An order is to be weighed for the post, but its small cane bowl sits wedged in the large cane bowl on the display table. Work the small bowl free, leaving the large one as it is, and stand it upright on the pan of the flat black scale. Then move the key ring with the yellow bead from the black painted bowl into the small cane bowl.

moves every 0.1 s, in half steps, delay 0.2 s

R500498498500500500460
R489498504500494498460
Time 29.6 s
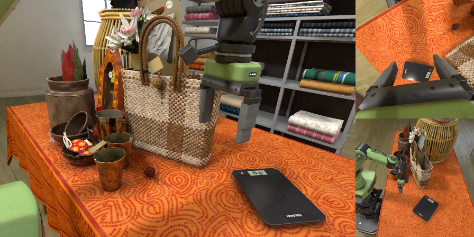C521 R523541342500600500445500584094e470464309

R472498513501486494460
R448498525502478489460
R427496535502472487463
R412496543502468486500
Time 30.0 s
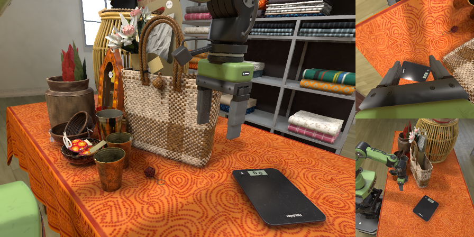C521 R520541344503600500440501580066e468463309

R407498548501466484500
R403498551501466484500
R403498551504466485500
R401498551504464485500
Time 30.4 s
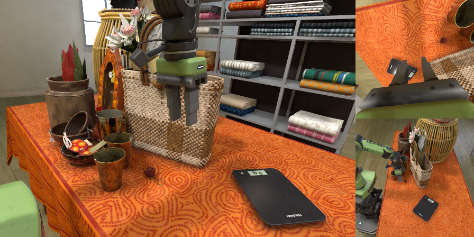C521 R502541354513599503424508564036e455457309

R403498549504464485500
R401498551503464483500
R403498551503466483500
R403498551502466486500
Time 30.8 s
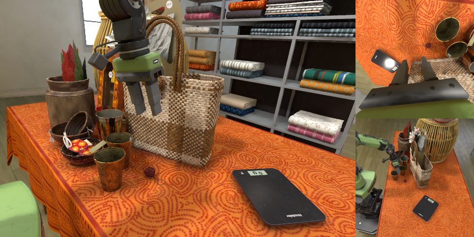C521 R482541365523597510411516543036e444453308

R405498551502466486500
R406502553504464485500
R408502554506464485500
R410504556506464485500
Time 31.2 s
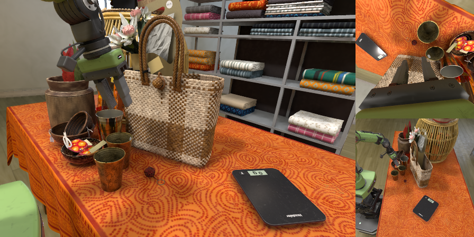C521 R462541376530594518406526521036e436453311

R414506557506464485500
R416510557506466485500
R418510557506466485500
R423512558507464485500
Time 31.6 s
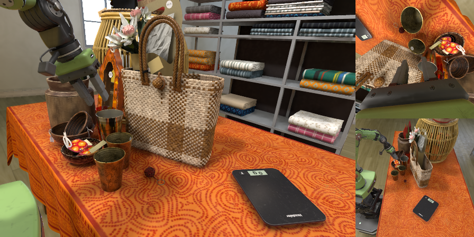C521 R444543388534589529407536497036e430456317

R427514559508464486500
R429516561508464486500
R433518560508464486500
R437522559510464486500
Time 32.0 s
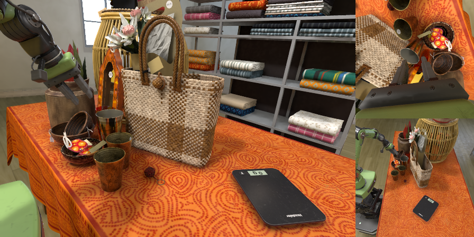C521 R428546401534584542415546476036e423461326

R441524561510466486500
R446526564510464488500
R450528563510464488500
R456530562510466488500
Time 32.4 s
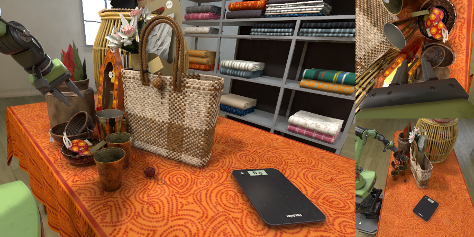C521 R414551414530578555428556460036e415468334

R462534563510466490500
R476538559509472492500
R493540552508484497500
R502528536504492499500
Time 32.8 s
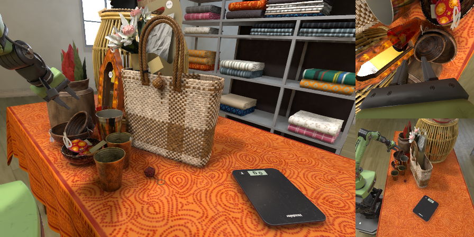C521 R405558428521572566445564447036e411476342

R505512515502498500500
R502498502
hold
hold
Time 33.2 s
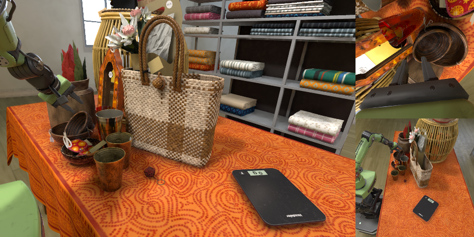C521 R405564434519570569448566446036e411483347

hold
hold
R501496496
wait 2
R500498500
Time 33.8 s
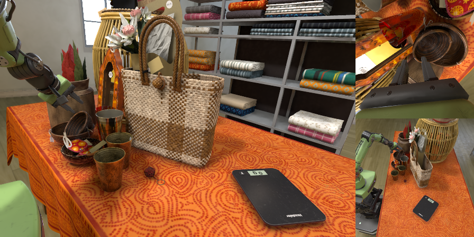C521 R405564434519570569448566446036e411483347

R504512513
R509530529
R513542540500502500500
R513542542
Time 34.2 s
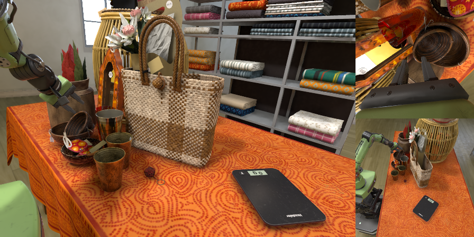C521 R406566436519570568448566446036e411484348

R512536536
R511528527
R506514513
hold
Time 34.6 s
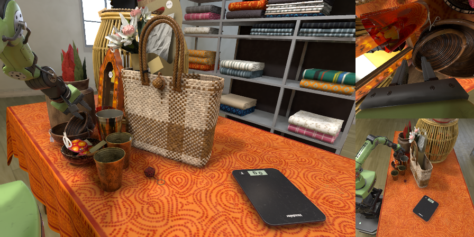C521 R408574445520571568447566447036e411495354

hold
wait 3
R500498498500500500464
hold
hold
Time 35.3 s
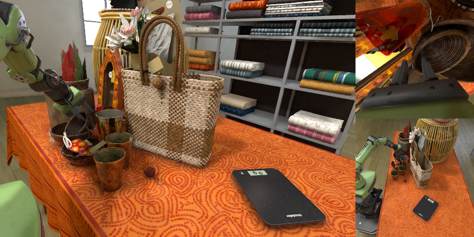C521 R409576446519570568447566447036e411497355

hold
hold
hold
R497490496
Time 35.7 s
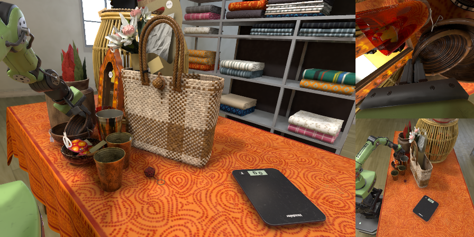C521 R409576446519570568447566447008e411498355

R497478494
R495460493
R494446489
R493432483
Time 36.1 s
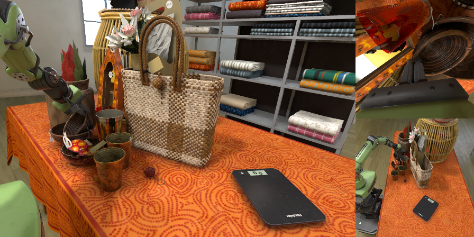C521 R408573446519570568447566447007e411496355

R494420477
R497418468
R500426464
R503448469
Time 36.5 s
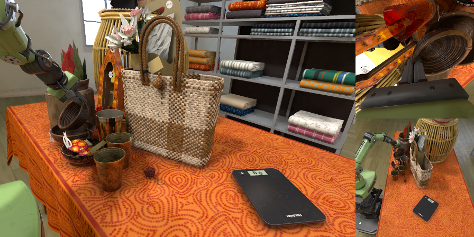C521 R407559442519570569447566447007e411487350

R502474486
hold
hold
hold
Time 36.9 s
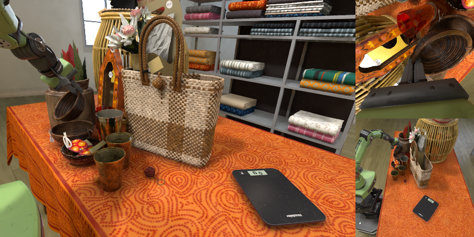C521 R407551438519570568447566447007e412479344

R516484477501508504500
R535472453499518508500
R554460434498528511500
R564460426498532511500
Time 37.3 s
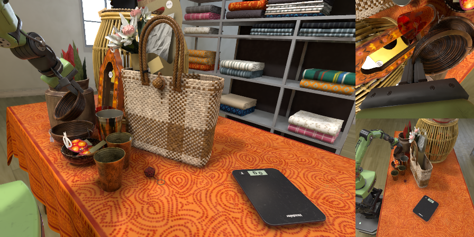C521 R409549435521571568444565449007e413478344

R572460421498536513500
R580462419498538514500
R583466419500538514500
R588472420500538514500
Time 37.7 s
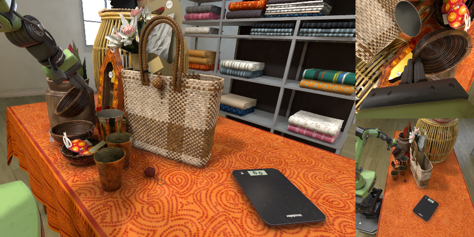C521 R423542420529573561429559463007e418467334

R588476420500538514500
R590478422500538514500
R590482424500538514500
R592486423500538514500
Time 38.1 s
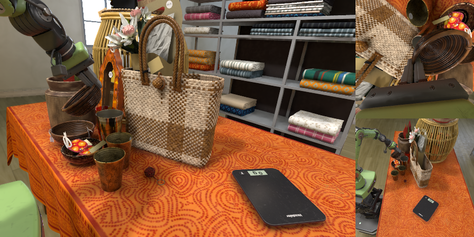C521 R440537404537576553416552484007e425458322

R595490425503538516500
R595492427503538516500
R596496431504538513500
R598498432504538513500
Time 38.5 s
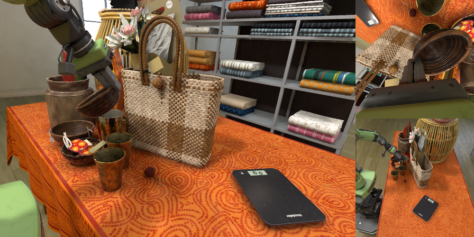C521 R460534389541580544410542509007e431453312

R598504434504538513500
R599506438504536513500
R598512443506536513500
R596516447506536513500
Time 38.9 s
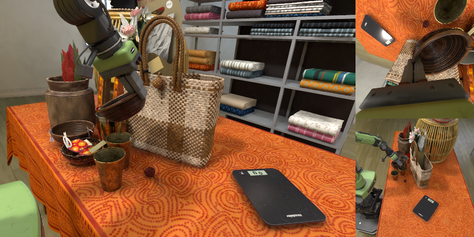C521 R480535376544583534412532534007e435451305

R597520451506538511500
R596522455508538511500
R595524459508536511500
R595526461510536512500
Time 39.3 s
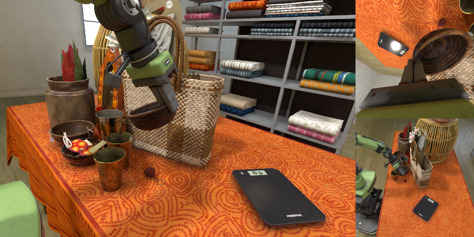C521 R500539366544586526422523558007e442452306

R595530463510538510500
R594534466510538510500
R592536470510536510500
R592536470510536510500
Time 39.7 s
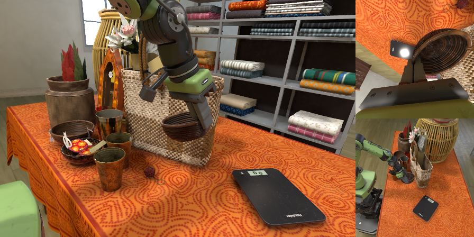C521 R520546358543588520439513578007e453457311

R591538474510536509500
R589540477510536509500
R590544481512538508500
R592546480512538510500
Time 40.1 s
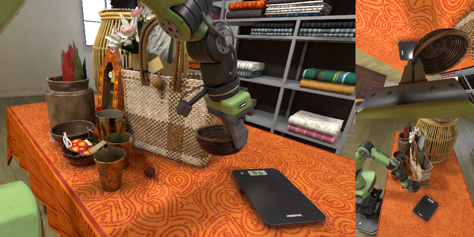C521 R539554353541590514461503592007e467465315

R590546483512536510500
R591548484512536508500
R587554487511536506500
R581562488511532506500
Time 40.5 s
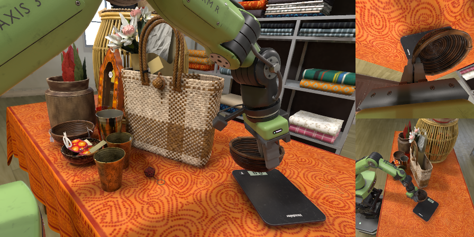C521 R559564350537592510487494599007e483478317

R556568493507522505500
R530572497504512501500
R508562501
R500546500
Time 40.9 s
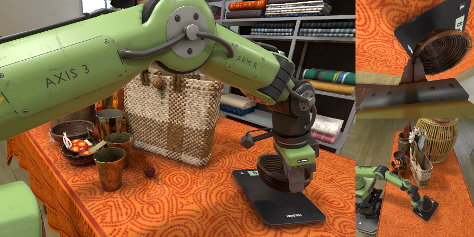C521 R573578348534594508507489599007e496498317

R498528500
R498518500
hold
R498502498
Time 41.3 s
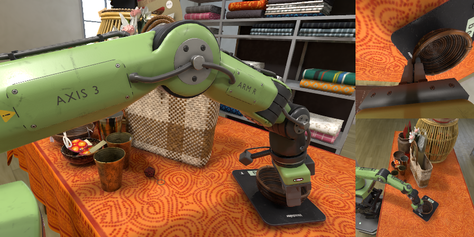C521 R574588348535593509508488599007e499506318

hold
hold
R500498498500500500500
hold
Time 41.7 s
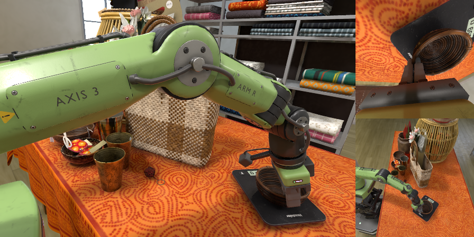C521 R574588348536593509508487599007e499506318

hold
hold
hold
hold
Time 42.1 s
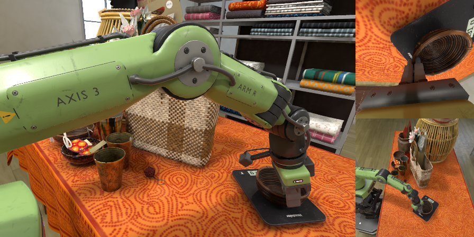C521 R574588348535593509508488599007e499506318

hold
hold
R498498498500500500513
hold
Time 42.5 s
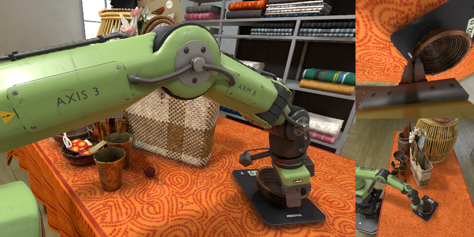C521 R574588348535593509508488599007e499506318

hold
R500496498
hold
hold
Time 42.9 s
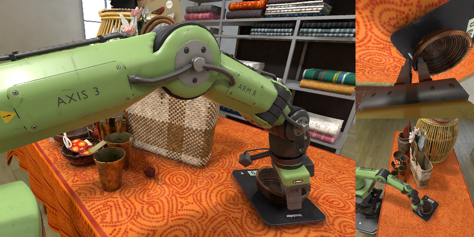C521 R574588348535593509508488599020e499506318

hold
hold
R498498498
R496498499
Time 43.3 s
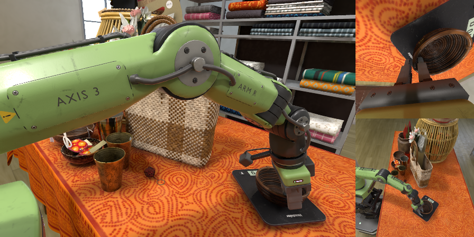C521 R574588348535593509508488599020e499506318

hold
hold
hold
R487472496
R475446494
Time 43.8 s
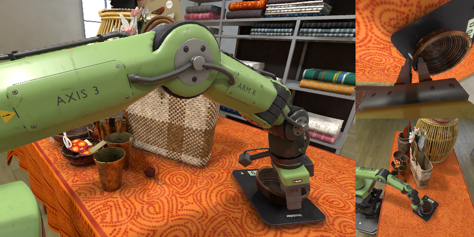C521 R574588348535593509508488599020e499506318

R457424497498498498500
R439422500494494499500
R420430510491492497500
R404444519491490495500
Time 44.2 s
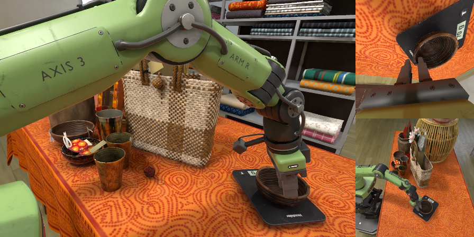C521 R568577348536593508507489599020e495496318

R393456526491490493500
R389462527491490493500
R389468529491490493500
R389472529491490493500
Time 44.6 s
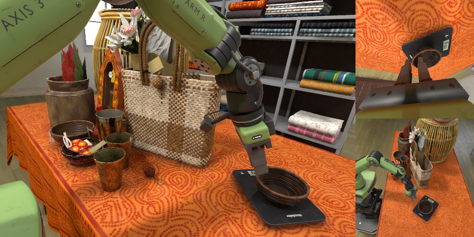C521 R548567352539592505499494600020e481478320

R388476531493490493500
R388478531493490493500
R390480531493492493500
R390482533493492493500
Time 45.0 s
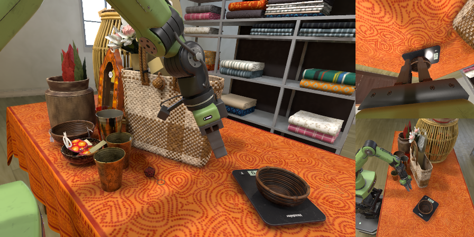C521 R525561358544590504492500600020e465468323

R390484533493492493500
R390486533495492493500
R390486533495492493500
R390486533495490493500
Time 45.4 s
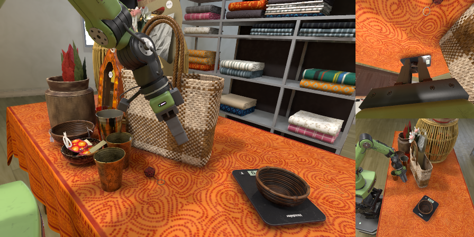C521 R502558366549587502486505599020e451463325

R390490535495490493500
R390492535495492493500
R390494535494492491500
R391496537494492491500
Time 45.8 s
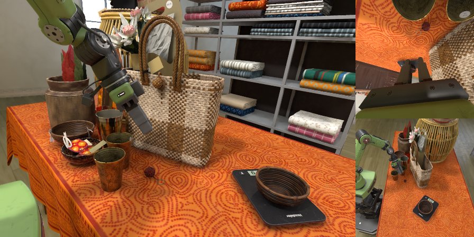C521 R479556373553585502480510597020e438462328

R391500537495492493500
R391504539495492493500
R393510541494490491500
R394518545494490491500
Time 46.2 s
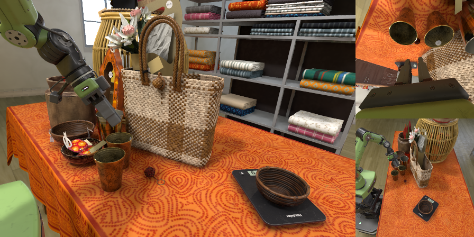C521 R457556381558582502475515596020e426466334

R400526545497492492500
R407536548497492492500
R421550548499492492500
R437564547499492492500
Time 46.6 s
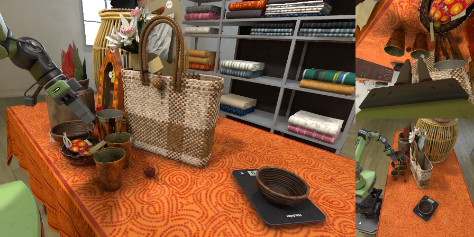C521 R435560391562578503470520593020e409478342

R477564532
R511556518
R521532506
hold
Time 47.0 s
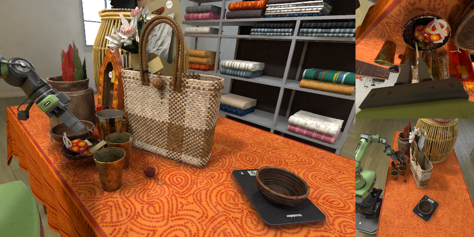C521 R425573399566575504467523592020e396496349

hold
R500498498
hold
hold
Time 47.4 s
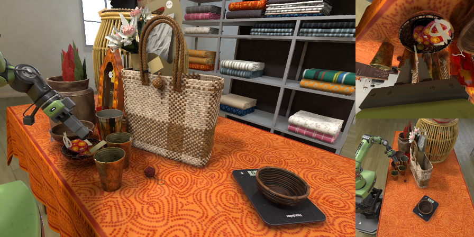C521 R427576400565575505467522592020e397498351

R504498497
hold
hold
hold
R514510498502500500500
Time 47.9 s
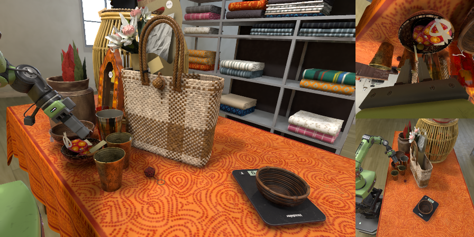C521 R428576400565576505467522592020e398498351

R526526500504500499500
R533534501504502501500
R531536501
R529530501
R524524500
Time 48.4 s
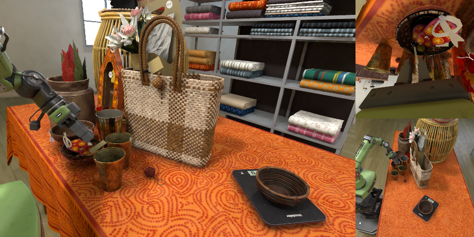C521 R432581400565575506468521592020e401499353

R514512500
hold
hold
hold
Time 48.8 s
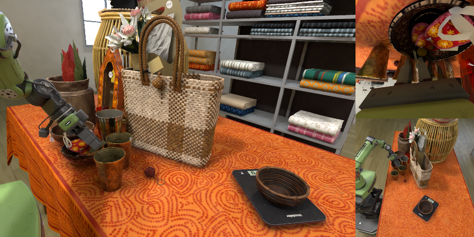C521 R437586401565576506468520592020e404501355

hold
hold
R498496498
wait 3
R501498496502500500480
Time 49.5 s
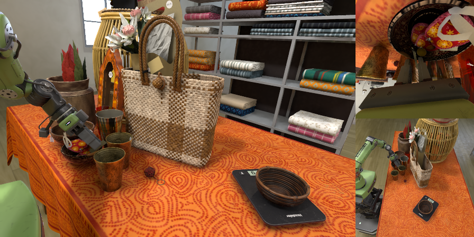C521 R436586401565576506468520592020e404501355

hold
hold
hold
hold
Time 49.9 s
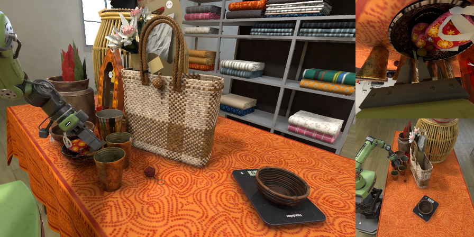C521 R436586401565576507468520593020e404501355

hold
hold
hold
R498488498
R491474497
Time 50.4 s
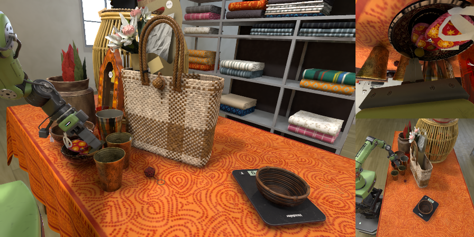C521 R436586401565576507468520593000e404501355

R485458496
R481446495
R479442495
R479444495
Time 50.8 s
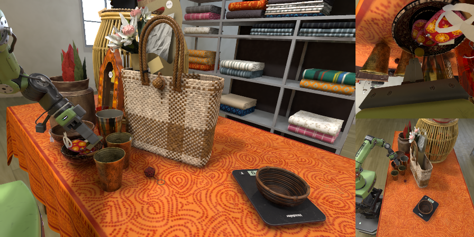C521 R434581401565576507468520593000e403498353

R485458496
R493480497
hold
R502498498
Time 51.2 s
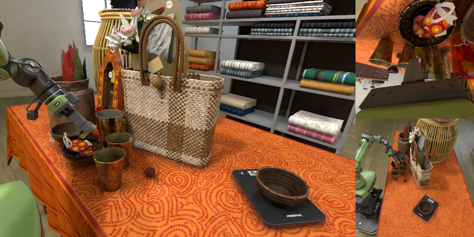C521 R431571400565576507468519593000e400493350

hold
R513490492498498498500
R533476480494494499500
R557466468489488498500
R578460460487486498500
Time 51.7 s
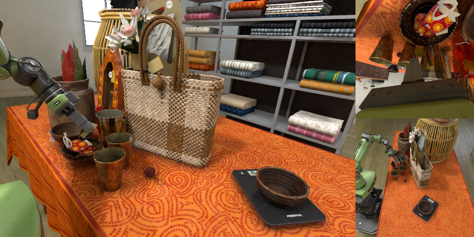C521 R432570400566575506467521592000e401493349

R592460458486484498500
R602462458486484498500
R607468459486484498500
R609472463486484498500
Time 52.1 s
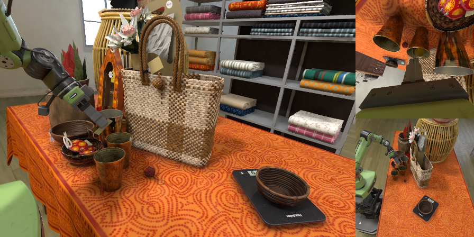C521 R449563392566575507458530586000e411480345

R610478465486484498500
R612482467487486498500
R612486469488486500500
R613488473488486500500
